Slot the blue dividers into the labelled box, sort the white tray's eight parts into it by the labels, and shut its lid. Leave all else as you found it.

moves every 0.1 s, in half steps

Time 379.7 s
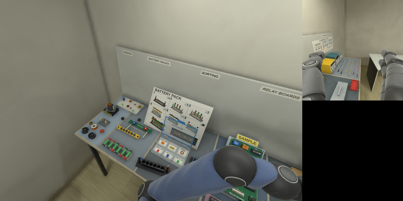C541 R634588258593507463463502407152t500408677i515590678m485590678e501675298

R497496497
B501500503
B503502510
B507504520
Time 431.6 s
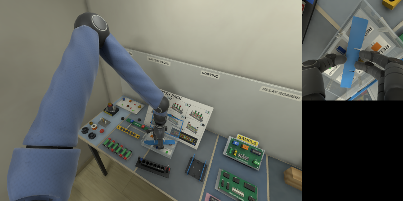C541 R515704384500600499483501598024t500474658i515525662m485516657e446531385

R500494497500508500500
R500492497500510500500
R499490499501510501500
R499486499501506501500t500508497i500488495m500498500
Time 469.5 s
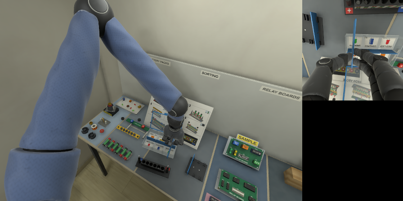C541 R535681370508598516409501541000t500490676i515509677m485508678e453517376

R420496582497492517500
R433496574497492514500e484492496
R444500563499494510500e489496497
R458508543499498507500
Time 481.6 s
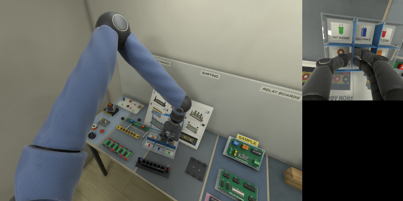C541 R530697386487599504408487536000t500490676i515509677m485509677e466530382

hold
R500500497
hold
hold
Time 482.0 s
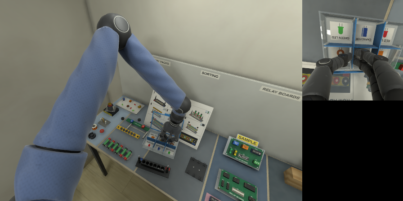C541 R530698386488599505408487536000t500490676i515509677m485509677e467531382

Rt500508496i500493497m500493497
Rt500500499i500499500m500499500
Rt500499500i500501500m500501500
Rt500498500i500503500m500503500
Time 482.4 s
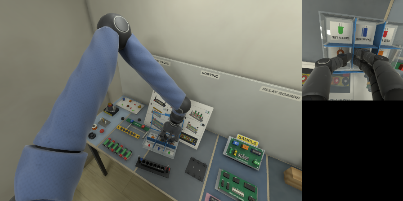C541 R530699386488599505408487536000t500488676i515511677m485510678e467531382

Rt500497500i500504500m500504500
Rt500494500i500506500m500507500
hold
Rt500496501
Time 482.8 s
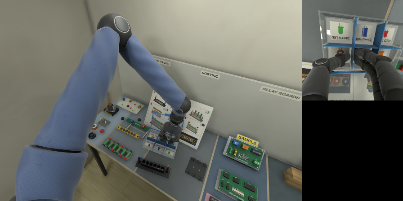C541 R530699386488599505408487536012t500482676i515516677m485516678e467531382

Ri500502501
hold
R500482497e508494494
R499458499
R487436507
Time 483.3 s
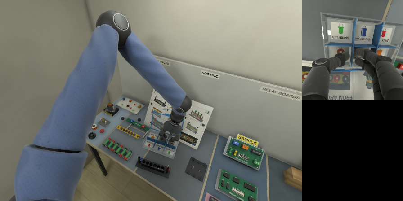C541 R530695386487599505408487536014t500481677i515518678m485517678e466528380

R469426526
R458434537
R459454536
R473476524
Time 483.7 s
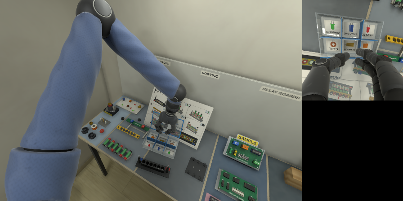C541 R523683392488599505408487536014t500481677i515518678m485517678e454519377

R490490510
R497496500
hold
hold
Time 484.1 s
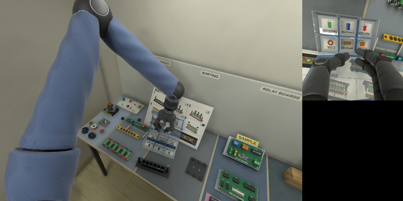C541 R521681394488599505408487536014t500481677i515518678m485517678e453518377

hold
hold
Rt500490504i500510503m500511504
Rt500470507i500532506m500534507
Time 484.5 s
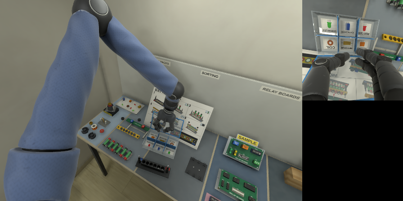C541 R521681394488599505408487536015t500481677i515518678m485518678e453518377

Rt500447505i500556504m500551504
Rt500443498i500558498m500558497
Rt500457493i500542493m500543493
Rt500477493
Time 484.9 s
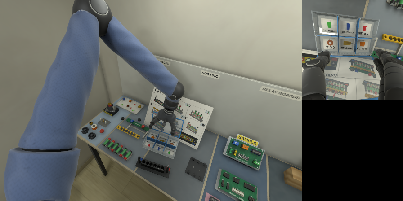C541 R521681394487599505408487536142t500417680i515582681m485582681e453518377

hold
hold
R473486496506490494500t500503500i500497500m500496500
R446476495514478486500t500512500i500488500m500488500
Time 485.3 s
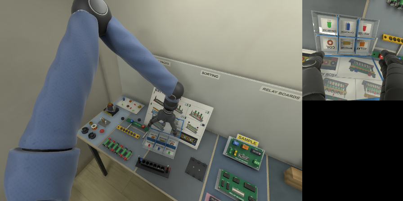C541 R519681394489599506407487533152t500409677i515589678m485589678e450517376

R421476492521470476500t500512500m500489500
R411486491524466467500t500510499i500490499m500490499
R409492495522460466500t500507499i500490499m500490499
R411492502517454469500t500506500i500489500m500489500e371510489
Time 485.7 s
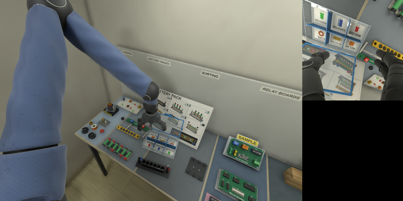C541 R503677394504598519401502511130t500423677i515575678m485576678e420514374

R414492517510450479500t500506500i500488500m500488500e395508484
R417492531501446487500t500507500i500488500m500488500e414506485
R423490545497444489500t500507500i500488500m500488500e429510487
R430490555497444489500t500508500i500488500m500488500e440510489
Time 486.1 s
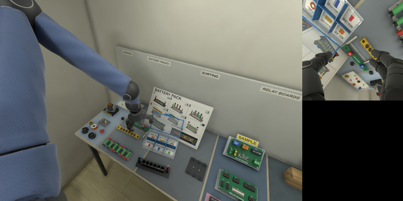C541 R483676400510596528407519468105t500432677i515559678m485559678e399515370

R437490559497444489500t500508500i500488500m500488500
R444490560498442487500t500509500i500488496m500488496
R451490564501444487500t500509500i500488490m500488490
R454490567501444487500t500510500i500487483m500487483e469520500
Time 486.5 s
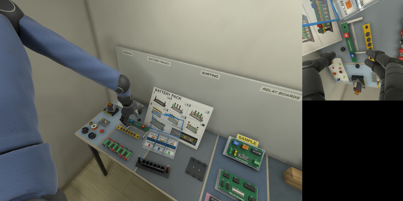C541 R470675415507595530431526433078t500442677i515543674m485543674e386518367

R457492567500444486500t500509500i500489487m500488487e473522502
R457490570500444486500t500511493i500490492m500489492
R458490571503444486500t500512488i500490498m500490498
R458490574503444486500t500512484i500489499m500489499
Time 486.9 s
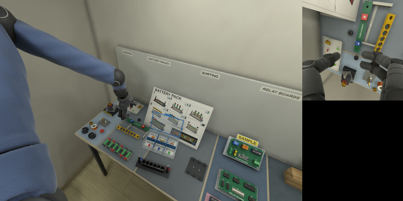C541 R461673430505595532468532411050t500457671i515529660m485529660e379523367

R458490577501446484500t500512488i500495500m500495500
R456490580503446483500t500509494i500495500m500495500e478536512
R453488585504444484500t500507498i500496500m500497500
R452488587504446484500t500505500m500497500
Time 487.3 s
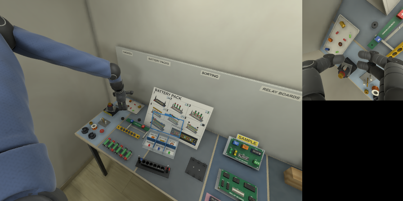C541 R452672446503594533506533406031t500469659i515522660m485522660e373529368

R452490587505452483500t500505500
R454490581507460484500t500507500e478542512
R461490566507470487500e485532510
R472490548506478491500t500501499m500499499
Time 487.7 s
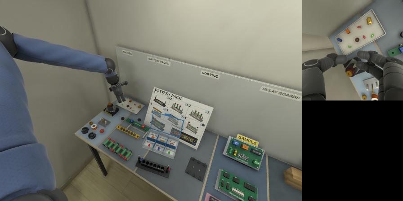C541 R440671466503593537543532416021t500477659i515520660m485520660e367537369

R486492526504488496500t500502498i500497499m500497499
Rt500501500i500499500m500499500
R500496497t500503499i500498499m500498499
Rt500501501i500502501m500501501
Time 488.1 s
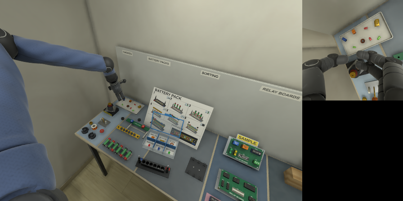C541 R438670470503592538548533419017t500478658i515518660m485518660e366538369

Ri500502500
hold
Rm500501500
R503494497
hold
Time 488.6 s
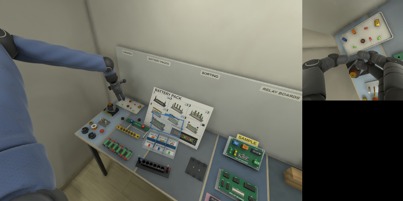C541 R438670470503592539548533419018t500479659i515520660m485519660e367538369

hold
hold
R499510504494482494500
R500524511489462489500
R502530516489452486500
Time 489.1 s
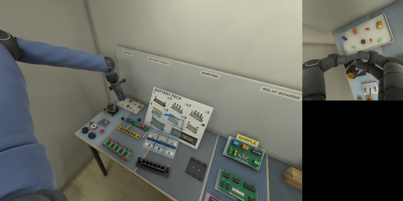C541 R438673471502594535560527425019t500479659i515520660m485519660e368542372

R500526514491448486500
R500520511494446486500e516546530
R500518508496446487500
R500518508496444487500
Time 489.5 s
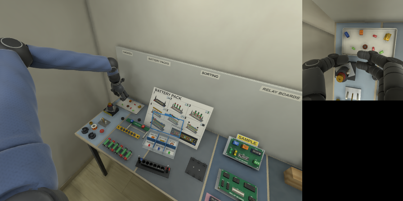C541 R438679474499595530587515453019t500479659i515520660m485519660e369551377

R502522510496444487500
R500520511493446490500
R500518511489446492500
R503518511484446496500e554542539
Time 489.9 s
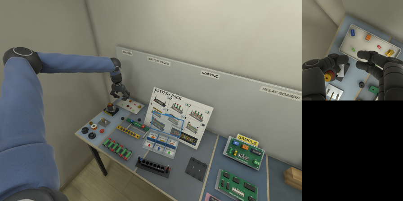C541 R438684477497597523600505492019t500479659i515520660m485519660e372561382

R502520513480448500500e575538546
R503520514477450503500e594536550
R502522513476450507500e617520550
R500520514479456510500e633504547
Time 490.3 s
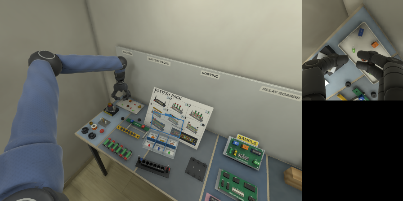C541 R438689480492599506596506525019t500479659i515520660m485519660e389566391

R500518514482462510500e628508538
R500508506490476507500e585514524
Re540510511
R496494496
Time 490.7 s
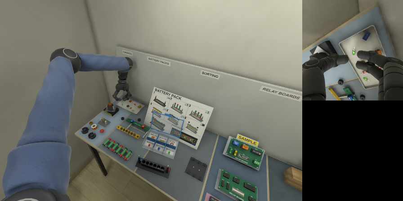C541 R438693482486599492587516546019t500479659i515520660m485519660e404565395

hold
hold
hold
R503498497
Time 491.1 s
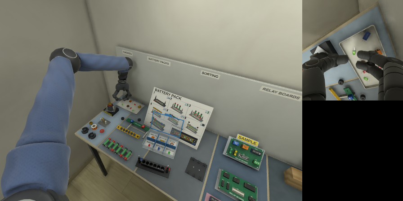C541 R438693482486599493588516546019t500479659i515520660m485519660e404565395

R501498499
hold
hold
hold
R497516494500492500500t500502499m500499499
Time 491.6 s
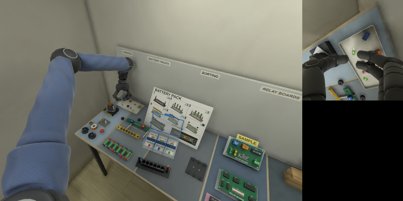C541 R438693482486599493588516546019t500479659i515520660m485519660e405566395

R494536494500486500500t500505498i500497499m500496499
R494542494500488500500t500502500i500499500m500499500
R496536496500492500500t500504498i500496499m500496499
R499528496t500500501i500499501m500500501
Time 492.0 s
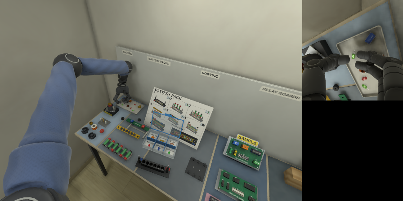C541 R437702482487599491583516553013t500482658i515518659m485517659e404573397

R500524494t500501500i500498500m500498500
R499516496t500499502i500500501m500501501
R500508497
hold
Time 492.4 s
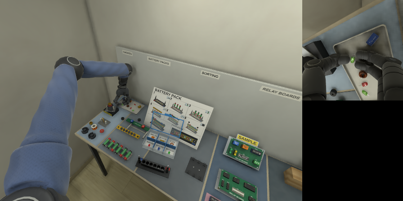C541 R437706482487599491583516553012t500482659i515516660m485516660e404576397

Rt500499500
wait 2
Rt500506500i500496501m500496501
Rt500506500
Ri500496500m500495500
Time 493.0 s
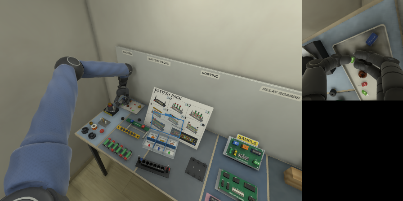C541 R437706482487599491583516553004t500486659i515513660m485513660e404576397

Rt500504500i500495500m500495500
Rt500501500i500495500m500495500
Rt500500499i500500499m500500499
Rt500502498i500500499m500498498
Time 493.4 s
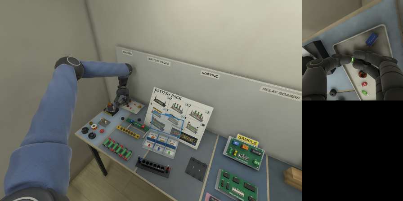C541 R437706482487599491583516553002t500486659i515511660m485511660e404576397

Rt500503497
Rt500503498i500499500
hold
hold
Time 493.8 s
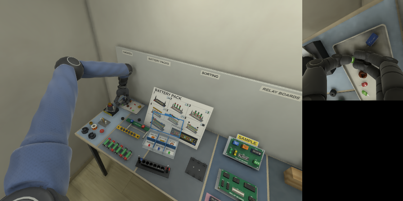C541 R437706482487599491583516553001t500487658i515511660m485511660e404576397

Rm500497499
hold
hold
hold
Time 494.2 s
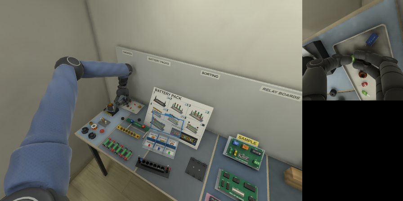C541 R437706482487599491583516553000t500488657i515510659m485511660e404576397

R500490497t500501500
R500482497
R499472496
R499462496t500501500
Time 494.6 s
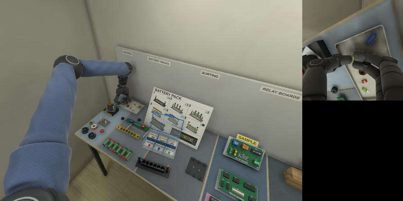C541 R437703482487599491583516553000t500488658i515510660m485510660e403574397

R499454496e514482500
R500456497e517484500
R500472497i500499499e516496501
Rt500502499e516508504
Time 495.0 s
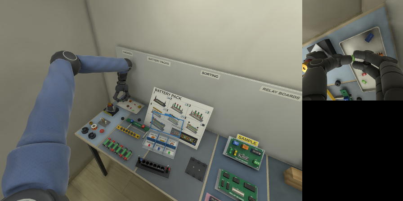C541 R437696482487599492583515553000t500488658i515510660m485510660e403569396

hold
Ri500499500
hold
hold
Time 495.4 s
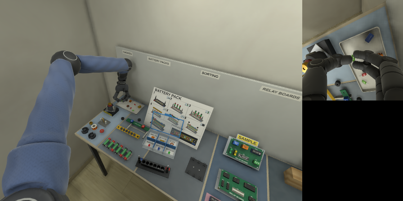C541 R437696482487599491583516553000t500488658i515510659m485510660e403569396

R499494496
R497492494
hold
Ri500498499
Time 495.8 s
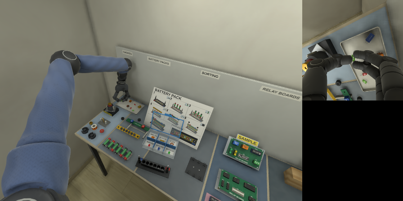C541 R437695481487599491583516553000t500488658i515510659m485510660e403568396

hold
hold
R503468491511502497500
R507440482521506493500
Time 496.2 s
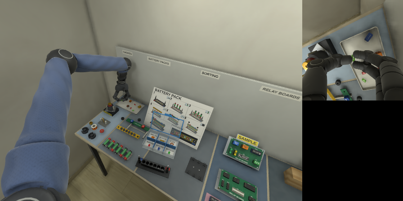C541 R438692481488599496584512553000t500488658i515510659m485510660e400566394

R510432467530510490500
R519446457537510488500
R531460449541512487500e395476447
R547472429542514485500e403482447
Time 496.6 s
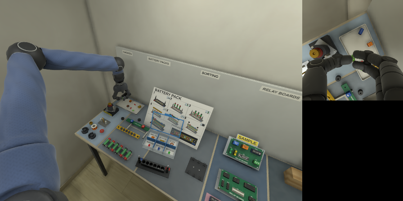C541 R443681472496597525588492546000t500488658i515510659m485510660e376555382

R561482409537518488500e425492457
R571490393520520494500e463496478
R574496390503522500500e504492499
R578500392496522501500e524490510
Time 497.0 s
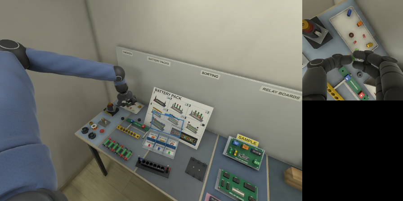C541 R459679451504593537594484531000t500488658i515510659m485510660e367551376

R575500392494524503500e531490514
R574498390496526504500e536490515
R574496390496526504500e541492518
R575498392494526503500e547494521
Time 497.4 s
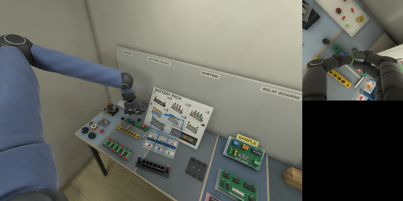C541 R475680428507594534598488513000t500488658i515510659m485510660e374547378

R575498392494526503500i500499500m500497498e554492522
R577498393496526504500
R578498394496524504500
R579496396496524501500
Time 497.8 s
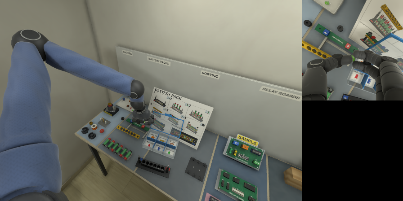C541 R493680405511595530599490495000t500488658i515510659m485510660e387545383

R581498397496526501500e580500527
R584498400496524501500e591500527
R591498404496522501500e598506529
R597498410494522503500e606510528
